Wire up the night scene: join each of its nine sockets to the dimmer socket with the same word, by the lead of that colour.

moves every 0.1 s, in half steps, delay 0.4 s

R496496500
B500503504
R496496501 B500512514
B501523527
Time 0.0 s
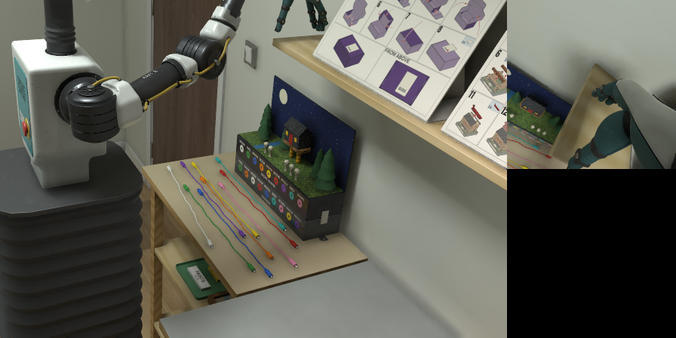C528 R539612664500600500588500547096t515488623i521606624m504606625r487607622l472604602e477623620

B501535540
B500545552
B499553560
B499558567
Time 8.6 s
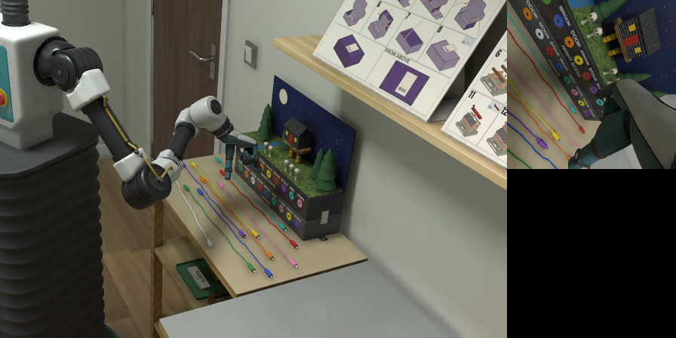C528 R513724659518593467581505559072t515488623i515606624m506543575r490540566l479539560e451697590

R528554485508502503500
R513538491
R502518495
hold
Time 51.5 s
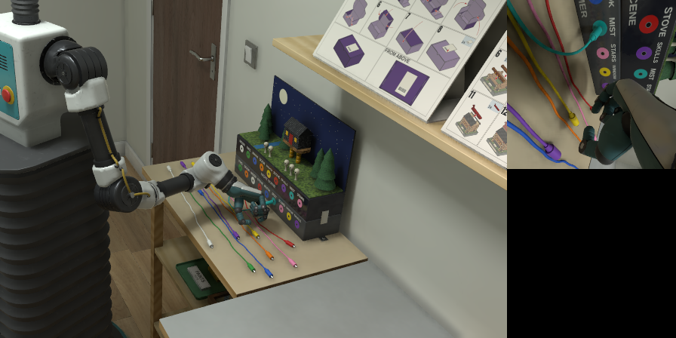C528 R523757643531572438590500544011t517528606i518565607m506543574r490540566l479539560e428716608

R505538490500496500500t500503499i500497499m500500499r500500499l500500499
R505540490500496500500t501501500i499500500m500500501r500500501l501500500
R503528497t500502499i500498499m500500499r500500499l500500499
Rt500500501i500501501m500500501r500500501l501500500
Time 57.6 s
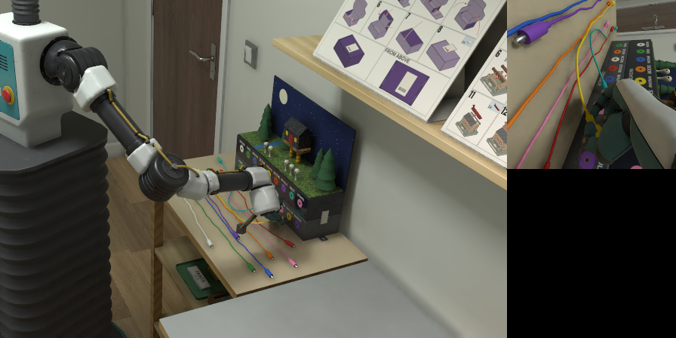C528 R541758654561573532454500589001t518534606i518557608m507544566r490542559l478541553e460688585

R510494509m500501498r500501498
R507496508
hold
R501496502t502517490m500500499l500501499
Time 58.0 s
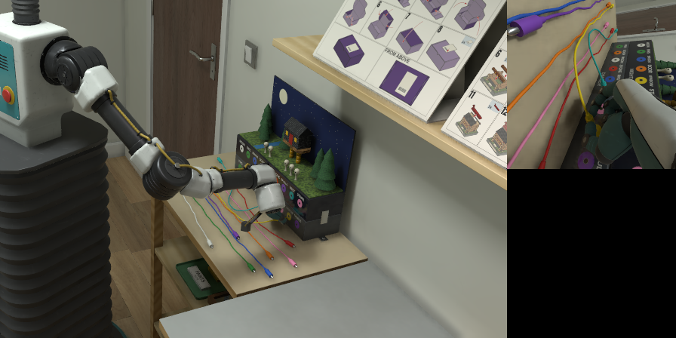C528 R542758655558575532451500587001t517535607i519556609m507544565r490542558l479541553e462689589

Rt502519488i504484489
Rt502518489
R501494502500502500500t503523485i505481486
R501490504497506503500t503525482i505478483
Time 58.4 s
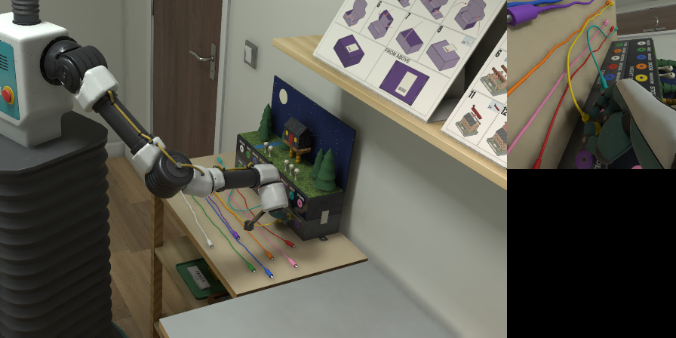C528 R544758656557575532451500587001t518535607i519555608m507545563r490543556l478541552e462689592

R501486504496508506500t504528479i506476480
Rt505530475i507474477
R501492504499502503500
R504496505
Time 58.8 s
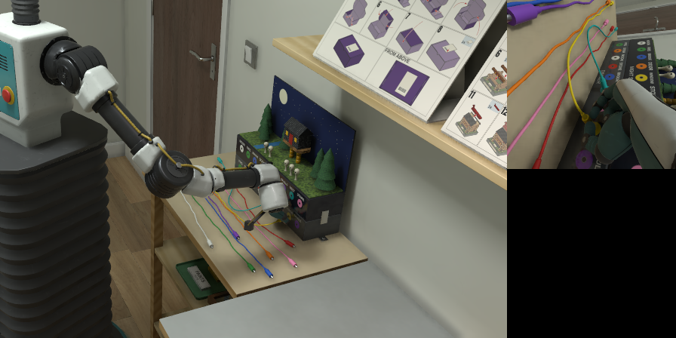C528 R544758656557575532451500587000t518535607i519555608m507545563r490543556l478542551e462689592

R507494506
R507494508
R507494508
R507496508
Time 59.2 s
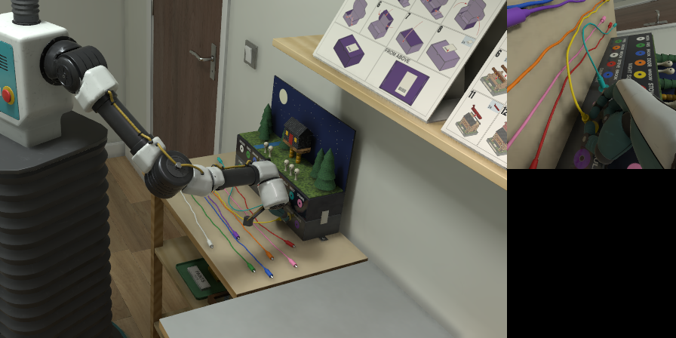C528 R544757656556578529454500589000t518535608i519555608m507545562r490543556l478542551e462689591

hold
hold
R503496503
R500496500500500500500t502524481i505479484
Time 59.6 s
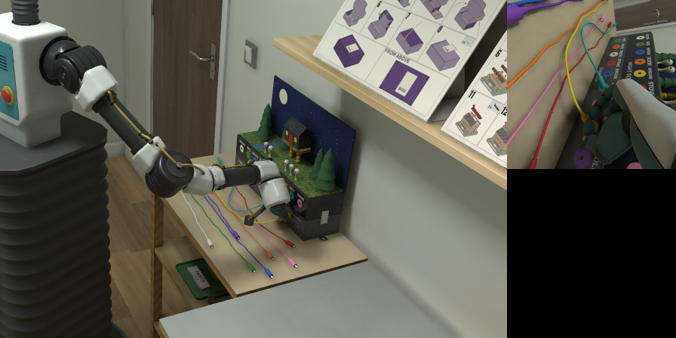C528 R545757657556578529454500589000t519535608i519555608m507545562r490543556l478542551e463690593

R498496501t501509495i502492496
Rt500499500i500501500
Rt500497500i499503500
Rt500495500i499506500
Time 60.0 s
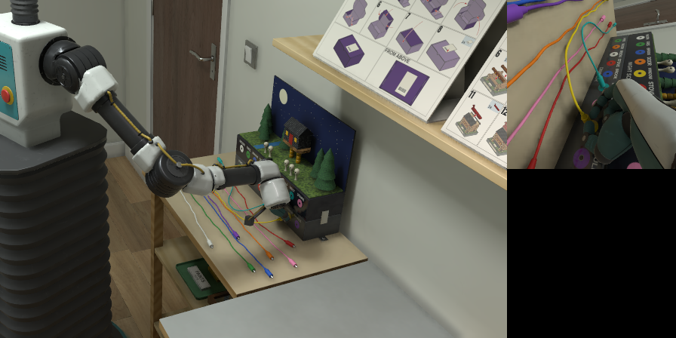C528 R545757657556578529454500589000t519535608i519555608m507545562r490543556l478542551e463690593

Rt499492500i498509500m500499505r500498503l500498504
Rt499495499i499507500m500499506r500499503
Rt499498499m500500506r500498507l500498508
R496494501t499501499m500500506r500500504
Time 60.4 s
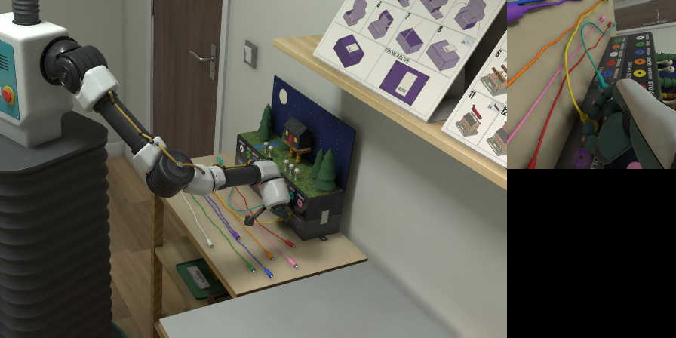C528 R545757657556578529454500589001t519534608i519556608m507545562r490543556l478542551e463689592

R487476501m500500505r500500503l500500507
R474456506499502503500t499500500m500499504r500500502l500500506
R451448523503514514500l501500503
R434454545508530525500r500500502l501500499
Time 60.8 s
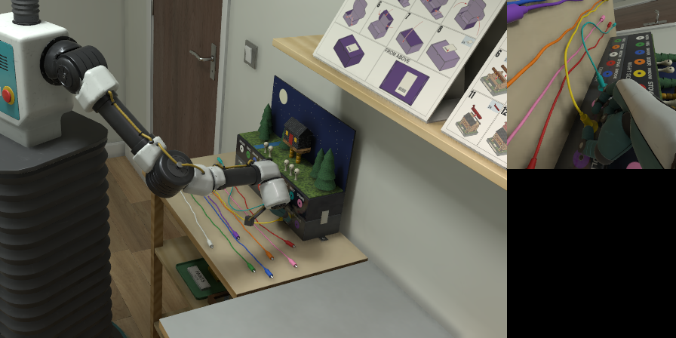C528 R545757657556578529454500589012t518528607i517565608m507544568r490541560l478540555e463689592

R429468560512542536500r500499501
R435484564514550542500r500499501l500500498
R443496563516554547500l500500498
R448502561515556550500
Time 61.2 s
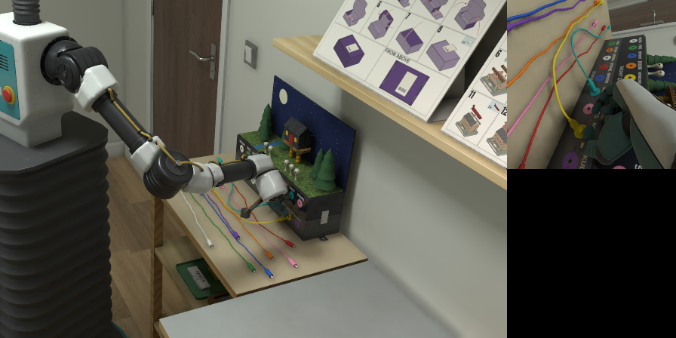C528 R540751658554579528457498590011t517528607i517565608m507543574r490541564l479539563e462686585

R451502557514556548500
R451500555514558548500
R450500554514558548500
R453500555515558550500
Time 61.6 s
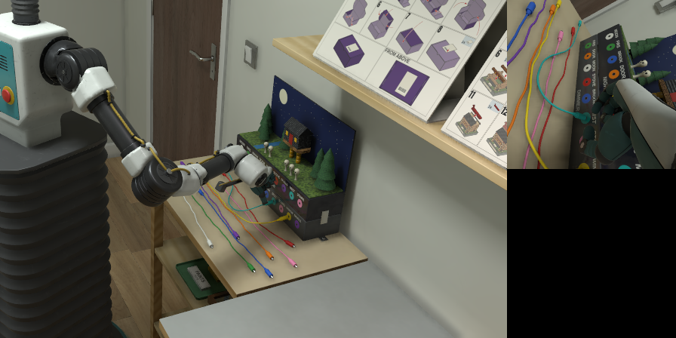C528 R527748670539590520490482598011t517528607i517565608m507543574r490540566l479539560e455692584

R451502557514556548500
R449504556514556548500
R445506562514558548500
R440510566514558548500
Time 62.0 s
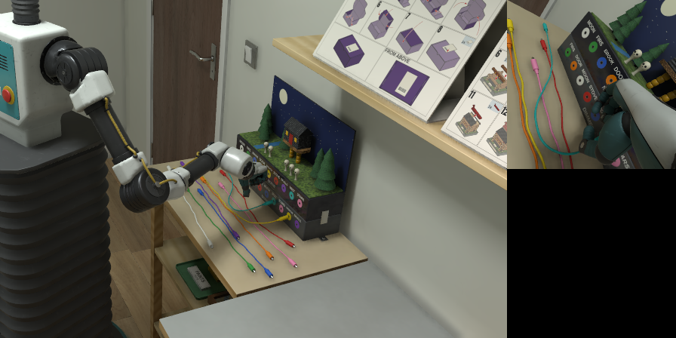C528 R517749680515597519534476591011t517528607i517565608m507543574r490540566l479539559e446703592

R441520568514548542500
R447532563509534529500
R459538550505520518500
R474534533
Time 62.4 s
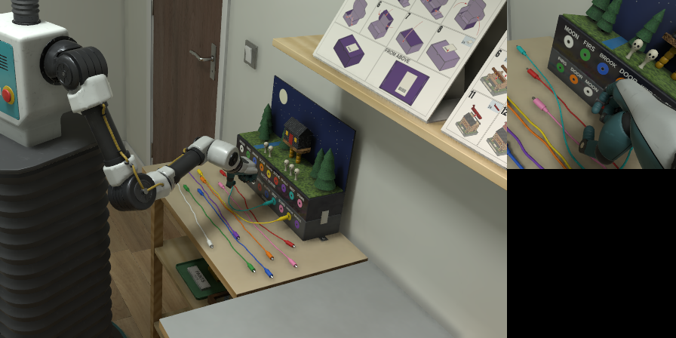C528 R507750692492596528572486568011t517528607i517565608m507543574r490540566l479539559e436712605

R488524518
hold
hold
hold
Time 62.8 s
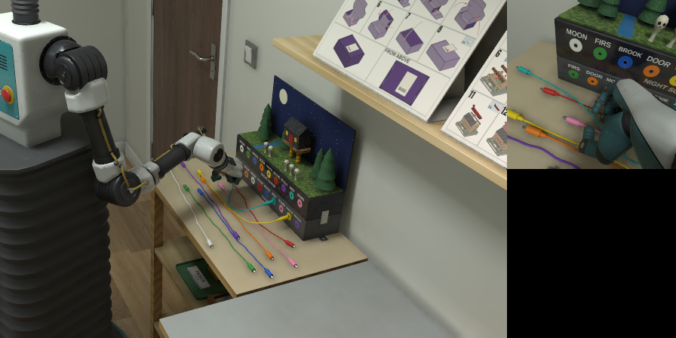C528 R496755705480590538589500546011t517528607i517565608m507543574r490540566l479539559e425717620

R500508511
R502520521
R502530523
R501532515
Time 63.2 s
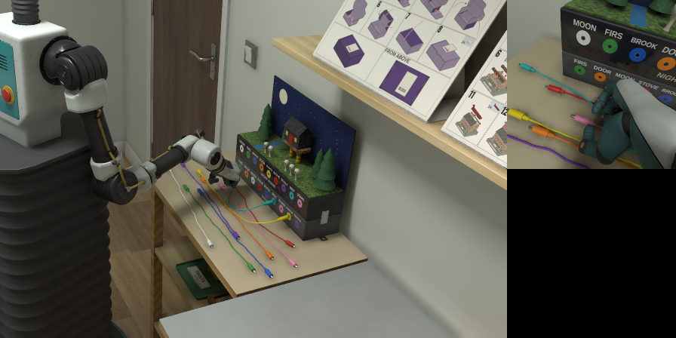C528 R495759707480590539589500546011t517528607i517565608m507543574r490540566l479539559e423718623

R500528506500502500500
R499518503
R498508501
hold
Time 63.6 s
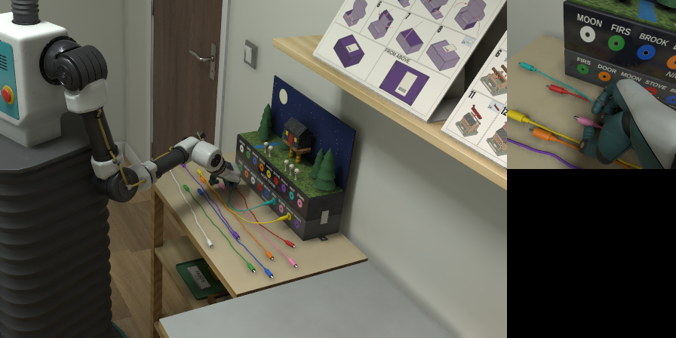C528 R495762710480590539589500546011t517528607i517565608m507543574r490540566l479539559e423718626

hold
Rt500505500i501495500
hold
Ri500495500
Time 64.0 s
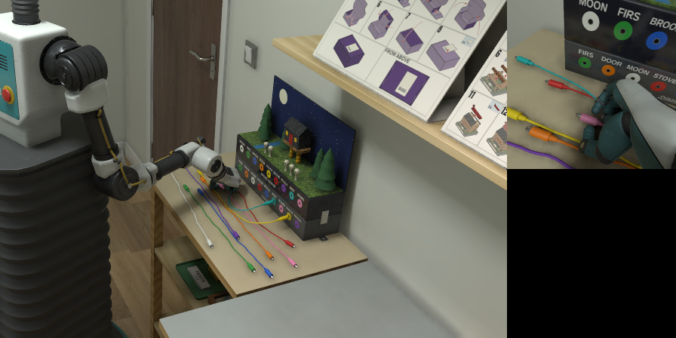C528 R496767711480590539589500545011t517528607i517565608m507543574r490540566l479539559e423718628

Ri500495500
Rt500502500i501495500
Rt500502500i501495500
Rt500499500i500499500
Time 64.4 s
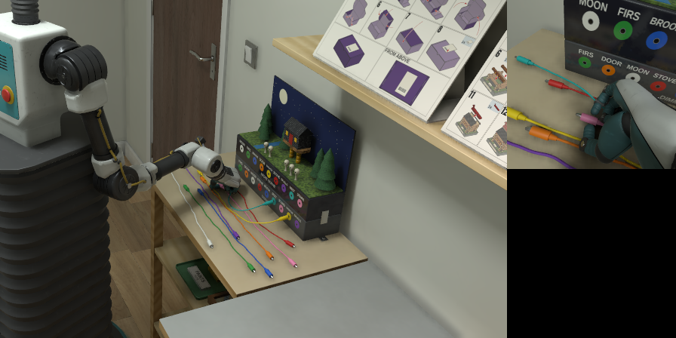C528 R496767711480590539589500545006t518531607i518562608m507543574r490540566l479539559e423718628

Rt500504498i501495497m500501499r500500499l500500499
Rt501509495i502491494m500500497r500500497l500500497
Rt501512494i502488493m500500497
R498498501t501508496i501492496m500500497r500500497l501501497
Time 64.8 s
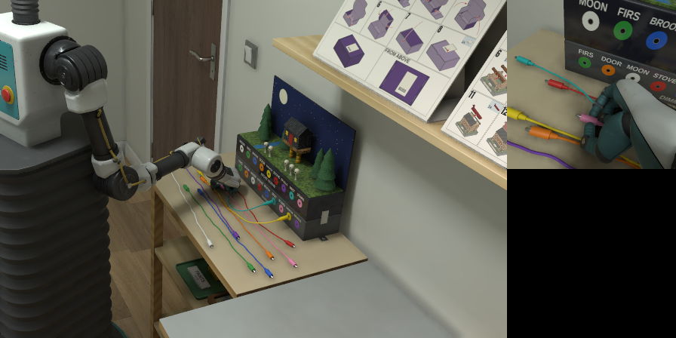C528 R496767711480590539589500545002t518533607i519557608m507543574r490540566l479539559e423718628

Rt500504498i499495498m500500497r500500497
Rt500505498m500500497l501501498
Rm500500497r500500497l500500498
Rt500506498i501493497m500500497l500500498
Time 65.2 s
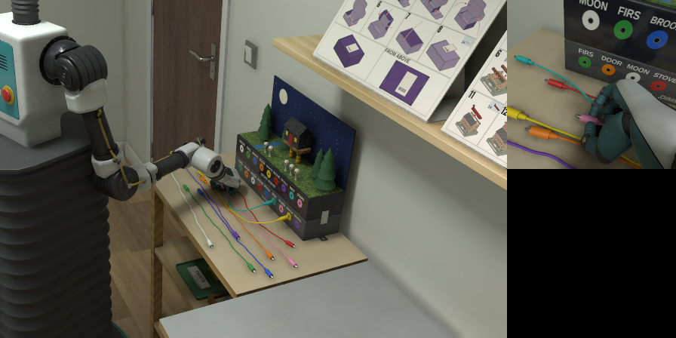C528 R496767711480590539589500545000t518535606i521556607m507543571r490540563l479539557e423718628

Rt501508497i502492496m500500497r499501497l500500498
R499496498t501510496i502490495m500500497l500501498
R502478495t501511495i501489494m500501498
R506456489500504500500t501510495i501490494m500501498r500501499l500501499
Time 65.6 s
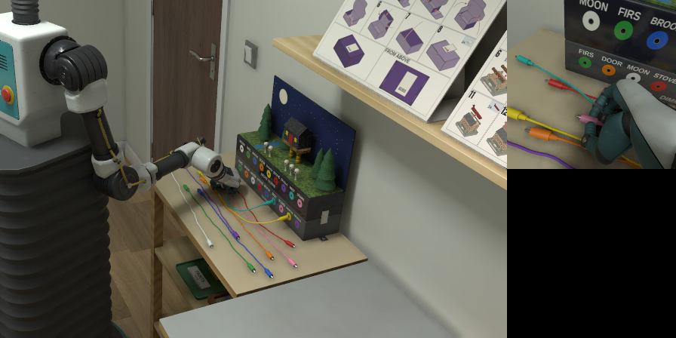C528 R496767711480590539589500545000t518534606i519556608m507543568r491540560l479540554e423718628

R515430473500522500500t501507497i498493497r500501499l500501499
R524420456497544499500t502506497i496495497m500501499
R532432443497560499500t502507497i497494497r500501499
R536452439498564501500t502508496i501492496r500502499
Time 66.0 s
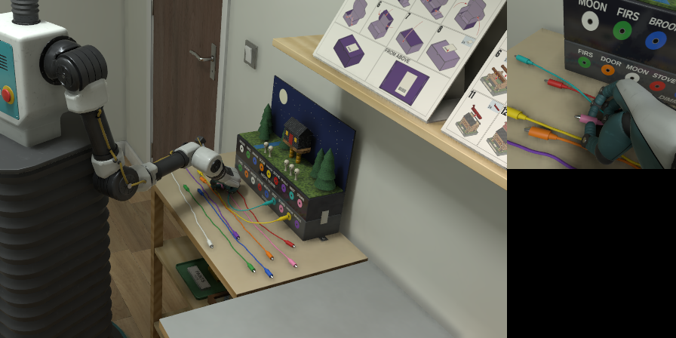C528 R496766710480590539589500545000t517534607i522555608m507544564r490541557l479541552e423718627

R538476436498564501500t501509495i502491495
R539488440498564501500t501511494i502490494
R537498441496564501500t501512494i502489493
R537498441496566501500t501513493i502488492
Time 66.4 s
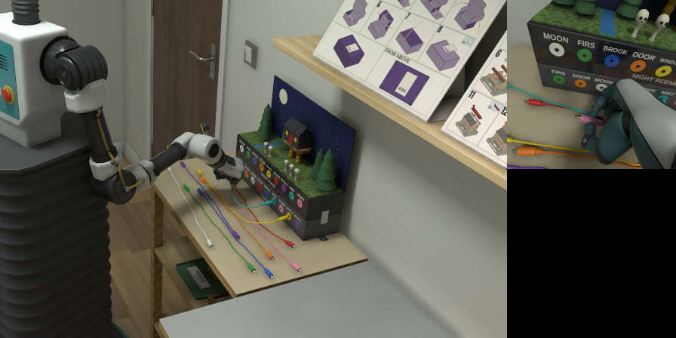C528 R501753703490590542598500522001t517534607i519555608m507545563r490542556l478542551e422718623

R538496443496566500500
R540498442497566499500
R541498439496566500500
R542500437496564501500
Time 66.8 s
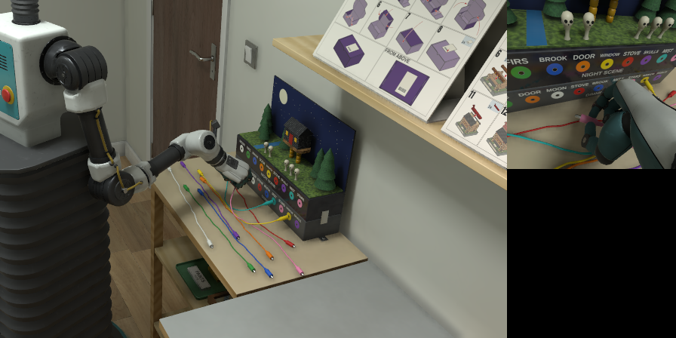C528 R509750690508591541598502479001t517534607i519555608m507545562r490543556l478542551e422718622

R549504432496564501500
R555512432498560501500
R557524448497544499500t501511494i502489493
R553536471498524501500t501510495i502490494
